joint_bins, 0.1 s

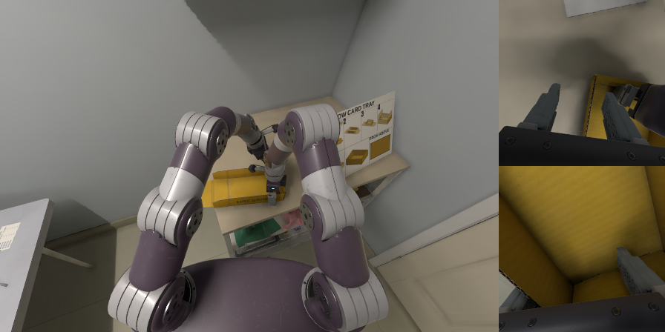R joints -14 53 -9 114 -9 24 124, 443 -104 15, 0 -7 -100, 98 -19 1, 94. L joints -21 53 -1 79 37 37 88, 560 -86 107, 14 -44 -88, -99 -12 -10, 59. Torso joints 666. Base. Camera 14 1 735, 62 -1 -78, -1 -100 0

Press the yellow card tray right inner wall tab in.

128 128 128 128 128 128 128 255 125 133 127 122 125 128 134 161 128 128 128 128
